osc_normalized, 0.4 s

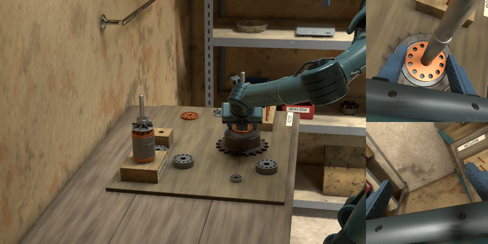R 290 -202 1194, 0 0 -100, 0 100 0, 110. L 415 251 900, 26 -68 -68, -94 -35 0, 59. Base. Camera -180 1789 1579, 42 -82 -38, -89 -45 -2

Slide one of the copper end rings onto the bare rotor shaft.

[0.000, 0.000, 0.000, 0.000, 0.000, 0.000, -1.00, 0.001, 0.001, -0.004, 0.000, 0.000, 0.000, -0.34, 0.000, 0.000, 0.000]
